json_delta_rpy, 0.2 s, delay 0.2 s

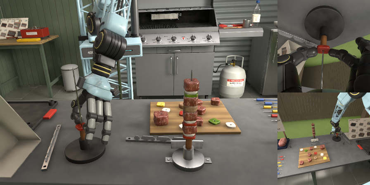R 825 2 898, 32 -39 -86, 77 64 0, 27, tips 0 -28 158, 30 94 176, 0 22 160, -30 95 176. Base. Camera 1487 181 1278, -92 1 -38, 3 100 -5

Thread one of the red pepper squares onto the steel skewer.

{"arm": {"thumb": {"thumb_x": 0.0, "thumb_y": -4.6, "thumb_z": 1.8}, "middle": {"middle_x": 0.0, "middle_y": 7.6, "middle_z": 2.5}}}
